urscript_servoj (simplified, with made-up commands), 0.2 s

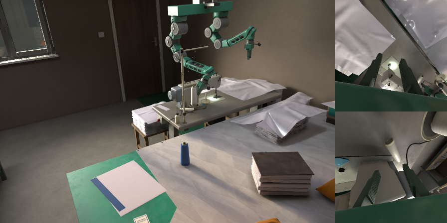R joints -11 -41 64 59 112 132 -62, 282 -260 918, -30 -38 -87, 42 -87 23, 58. L joints 8 -53 91 80 72 -162 96, 346 287 1166, 0 0 -100, 52 -85 0, 44. Torso joints 488. Base. Camera 2035 -1434 1727, -81 41 -41, 47 88 -6
right: servoj([-0.1877, -0.7098, 1.1180, 1.0343, 1.9593, 2.3103, -1.0793])
right: rq_move(113)
left: servoj([0.1443, -0.9284, 1.5835, 1.3928, 1.2620, -2.8271, 1.6674])
left: rq_move(148)
set_torso([0.488])
set_base([0.000, 0.000, 0.0000])

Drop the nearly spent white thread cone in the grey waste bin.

right: servoj([-0.2180, -0.6556, 1.0989, 0.9519, 1.9641, 2.3083, -1.1642])
left: servoj([0.1447, -0.9291, 1.5846, 1.3918, 1.2633, -2.8272, 1.6677])
